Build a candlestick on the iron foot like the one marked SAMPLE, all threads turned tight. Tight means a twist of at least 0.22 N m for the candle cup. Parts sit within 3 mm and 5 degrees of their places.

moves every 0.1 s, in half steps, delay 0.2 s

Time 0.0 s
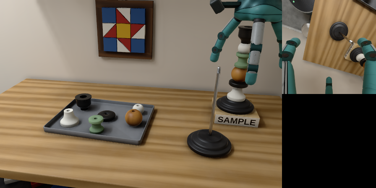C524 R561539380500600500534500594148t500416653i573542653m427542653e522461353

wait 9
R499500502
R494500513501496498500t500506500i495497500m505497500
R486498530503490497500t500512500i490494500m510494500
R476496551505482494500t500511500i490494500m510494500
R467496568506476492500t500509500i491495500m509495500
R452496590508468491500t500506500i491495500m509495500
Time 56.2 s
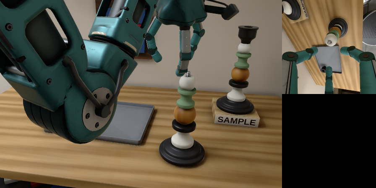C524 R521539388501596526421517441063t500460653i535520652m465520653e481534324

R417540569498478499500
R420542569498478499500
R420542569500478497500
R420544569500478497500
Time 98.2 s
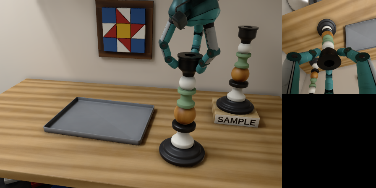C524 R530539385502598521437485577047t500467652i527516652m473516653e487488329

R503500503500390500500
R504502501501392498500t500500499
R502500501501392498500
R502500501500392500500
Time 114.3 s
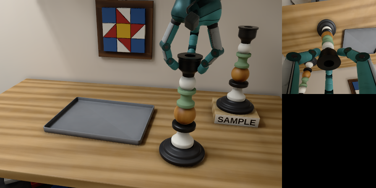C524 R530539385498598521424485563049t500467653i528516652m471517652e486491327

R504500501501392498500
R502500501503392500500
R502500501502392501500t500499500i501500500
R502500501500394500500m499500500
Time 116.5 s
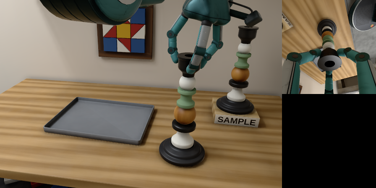C524 R531539385481598509407485465045t500470652i527515652m473515652e490499321

R496498499500610500500
R494498501500610500500
R494498501500604500500
R496498502500596500500
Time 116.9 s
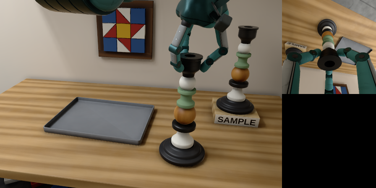C524 R531540385493598520411485542045t500470652i527515652m473515652e486495325

R496498502499576502500
R496498502502542501500
R497498500502514501500
hold
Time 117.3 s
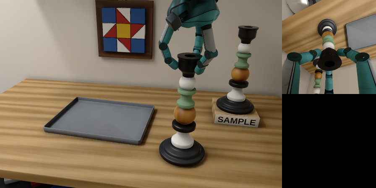C524 R531540385507598519456486589044t500470652i527515652m473515652e487481331

hold
R499498502500496500500t500506498i493496497m507495497
R499498502500488500500t500501500i499499500m501499500
R499498502500456500500t500499500i501500500m499500500
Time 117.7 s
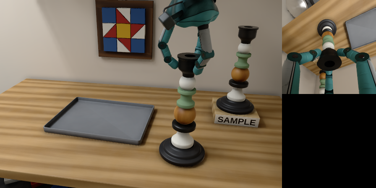C524 R530540385508598519462485591045t500470652i527515652m473515652e488479331

R500500500502422501500t500499500i501501500m499501500
R502500501502400501500t500499500i502501500m498501500
R503500500501392498500
R504500501501392498500t500500499
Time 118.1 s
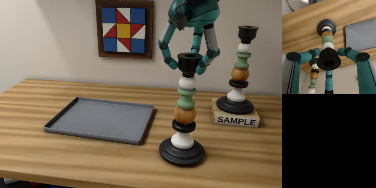C524 R530539385501598521437485576048t500467652i528516652m472516652e487487329

R503502500500392500500t500500499
R504500501500392500500
R502502501501390498500
R502500501501392498500
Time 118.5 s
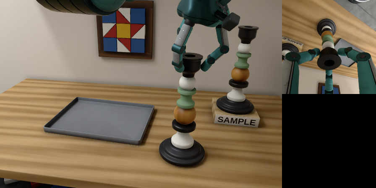C524 R530539385486598516402484511051t500467652i529517652m471517652e488497323

R502500501500394500500
R503498503500426500500t500499501i501501500
R502500501503468500500m499501500
hold
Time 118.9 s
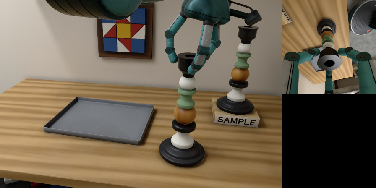C524 R530539385479598502423485439051t500466652i529517652m471517652e492496321

R500500497500500500500
hold
hold
Rt500502500i499499500m501499500
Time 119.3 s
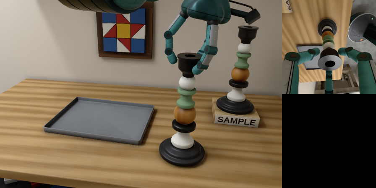C524 R531539385479598500432485428053t500465653i530517652m470517652e493496320

Rt500505500i496498500m504498500
Rt500505500
Ri496498500m504498500
Rt500502499i497499499m503498499
Rt500506497i492496497m508495497
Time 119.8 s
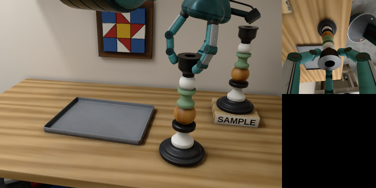C524 R531539385479598500432485428047t500469653i528516653m472516653e493495320

Rt500510496i487493495m513493495
Rt500510496
R500500500500504500500
R498500499500534500500t500509497
R497498497500572500500m512493495
R497500497500594500500
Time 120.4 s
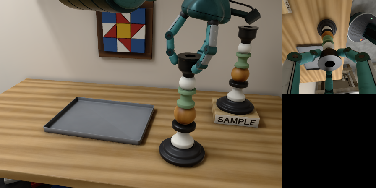C524 R531539385479598500430485430044t500471651i527515652m473516652e493496320

R497500497500602500500
R497498497500602500500
R496500499500602500500
R496500499499602502500
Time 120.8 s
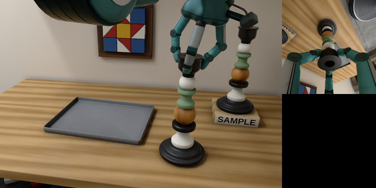C524 R531539385484598514402485489044t500471652i526515652m473515652e489499321

R494498501499604502500
R494500501500602500500
R494500501500600500500
R494498501500568500500
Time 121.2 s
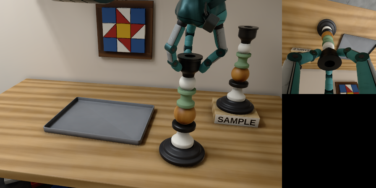C524 R531540385497598521420485558044t500471652i526515652m473515652e487494326

R497498500500530500500
hold
hold
R499498502500496500500t500508497i490494496m510494496
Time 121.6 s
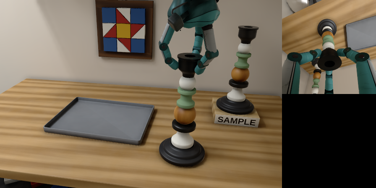C524 R531540385506598520449485585044t500471652i526515652m473515652e487485330

R499498502500486500500t500503499i496497499m504497499
R499498502500450500500t500499500i501500500m499500500
R502500501502412501500t500499500
R502500501500390500500t500499500i502501500m498501500
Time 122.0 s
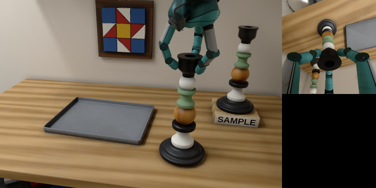C524 R530539385504598520443485581045t500469652i526515652m473516652e487486330

R504500501500386500500t500499500i502501500m498501500
R503500503500386500500
R503500503501388498500t500501499
R502500501501386498500t500499500
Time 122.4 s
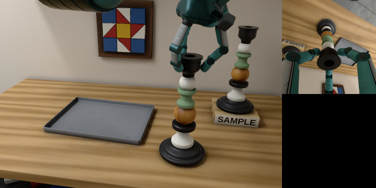C524 R530539385488598517403485518050t500467652i529517652m471517652e487496324

R503500500500394500500
R503500500500432500500
Ri501500500
Rm499500500
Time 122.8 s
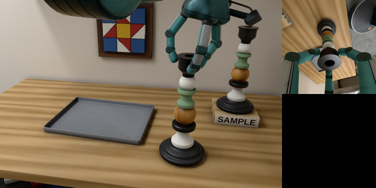C524 R531539385479598504418485445051t500466652i529517652m471517652e491497321

Rt500499500
hold
hold
Rt500505500i496498500m504498500
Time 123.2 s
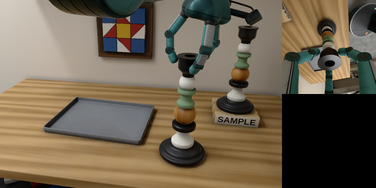C524 R531539385479598503420485442052t500465652i530517652m470517652e492497321

Rt500511500i491495500m509495500
Rt500507498i491495497m509495497
Rt500516494i478487490m522487490
Rt500527486i466480478m534480478
Rt500529485i464479476m536479476
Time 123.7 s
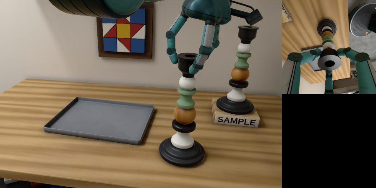C524 R531539385479598503420485442045t500470653i527516653m473516653e492497321

R500500500500508500500
R500506500502522501500
R498508499502534501500
R498508499500538500500
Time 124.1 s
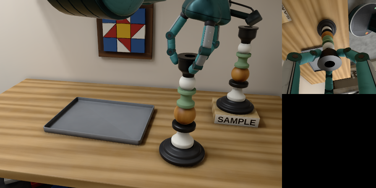C524 R531540385480598503419485444042t500471651i526515651m474515651e492497321

R500508500500534500500
R502502501500494500500
hold
hold
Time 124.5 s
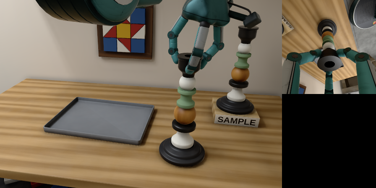C524 R531540385481598509408486465042t500471651i526515651m474515651e490499321

hold
hold
R500504500500516500500
R500506500499530502500
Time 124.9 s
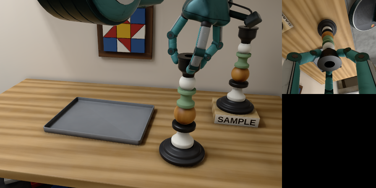C524 R531540385481598507411486457042t500471651i526515651m474515651e490498320

R500508500500538503500
R500508500502536501500
R500506500500524500500
hold
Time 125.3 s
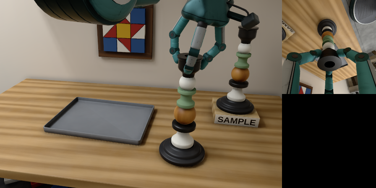C524 R531540385482598512404485476042t500471651i526515651m474515651e489499321

hold
R500506500499510502500
R500508500499520502500
R500508500500526500500
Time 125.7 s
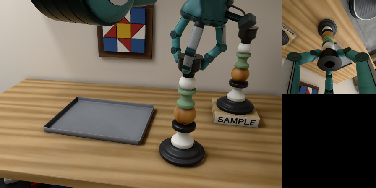C524 R531540385484598513402486483042t500471651i525515651m474515651e489499321

R498506499502524501500
hold
R500508500499506502500
hold
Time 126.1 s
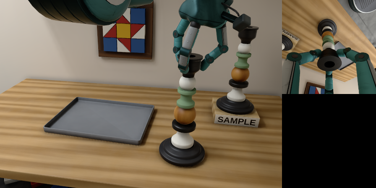C524 R531540385486598516401486499042t500471651i525515651m474515651e488499322

hold
R500506500500510500500
R500506500500520500500
R500506500500524503500
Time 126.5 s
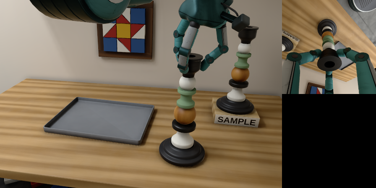C524 R531540385486598515401486501042t500471651i525515651m474515651e488498322

R500506500500524503500
R500506500500516500500
hold
hold
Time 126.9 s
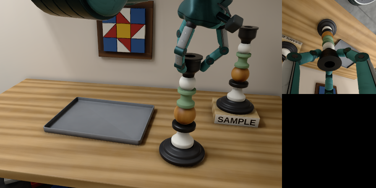C524 R531540385488598518402485516042t500471651i525515651m474515651e487498323

hold
R500506500500502503500
R500506500499516502500
R498506499500530500500
R498506499500538500500
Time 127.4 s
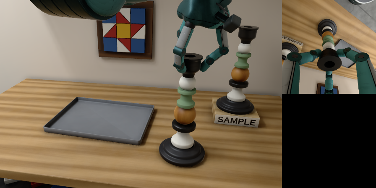C524 R531540385489598518403485518042t500471651i525515651m474515651e487498323

R498506499500540500500
R498506499500540500500
R497506500500540500500
R497506500500538503500
